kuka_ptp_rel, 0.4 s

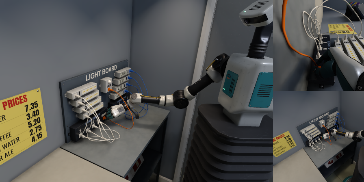R joints 27 20 61 67 -36 -109, 649 -355 43, 72 -27 -64, 49 85 19, 0, tips 20 38 123, 16 59 126, 6 43 71, -10 41 63, -21 39 57. Torso joints 457. Base. Camera 552 732 701, -8 -92 -38, -100 6 6

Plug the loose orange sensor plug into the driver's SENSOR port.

PTP_REL {A1 0.02, A2 -0.03, A3 -0.01, A4 -0.06, A5 0.01, A6 0.02}
SET_thumb({thumb_x -0.4, thumb_y 3.6, thumb_z -1.0})
SET_index({index_x 1.2, index_y -4.7, index_z -1.7})
SET_middle({middle_x 0.0, middle_y 0.1, middle_z -1.7})
SET_little({little_x -0.5, little_y 0.1, little_z -1.0})
